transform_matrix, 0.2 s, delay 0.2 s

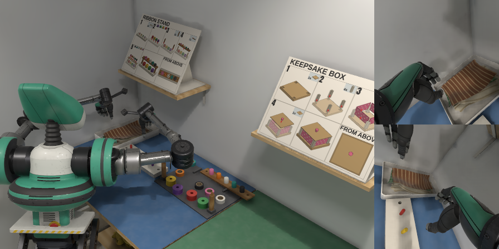R 556 -307 152, 17 4 -99, 98 4 17, 70, tips 15 4 125, 21 89 126, 4 89 126, -12 90 122, -28 92 108. L 656 -116 181, 22 -11 -97, -85 -50 -14, 22, tips 15 -28 124, 21 -66 126, 4 -66 125, -13 -66 122, -27 -68 109. Base. Camera -1283 -538 1165, 88 1 -47, 1 -100 1
right matrix: -0.050 0.984 0.169 0.556 0.998 0.044 0.035 -0.307 0.027 0.170 -0.985 0.152; gripper: 0.070; thumb: 0.015 0.004 0.125; index: 0.021 0.089 0.126; middle: 0.004 0.089 0.126; ring: -0.012 0.090 0.122; little: -0.028 0.092 0.108
left matrix: 0.473 -0.853 0.219 0.656 -0.857 -0.503 -0.108 -0.116 0.202 -0.136 -0.970 0.181; gripper: 0.022; thumb: 0.015 -0.028 0.124; index: 0.021 -0.066 0.126; middle: 0.004 -0.066 0.125; ring: -0.013 -0.066 0.122; little: -0.027 -0.068 0.109
base: 0.000 0.000 0.000

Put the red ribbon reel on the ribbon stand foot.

right matrix: 0.116 0.993 0.012 0.501 0.993 -0.116 0.007 -0.318 0.009 0.011 -1.000 0.157; ring: -0.012 0.089 0.122
left index: 0.021 -0.065 0.125
